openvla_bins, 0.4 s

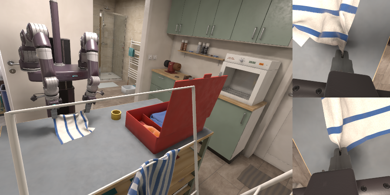R -568 115 918, -17 89 43, 60 44 -67, 2. L -414 91 1041, -32 89 32, -59 -45 67, 2. Base. Camera 1462, 13 -92 -38

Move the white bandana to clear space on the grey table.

126 129 132 129 128 130 12 126 130 131 129 129 130 0 128 128 128
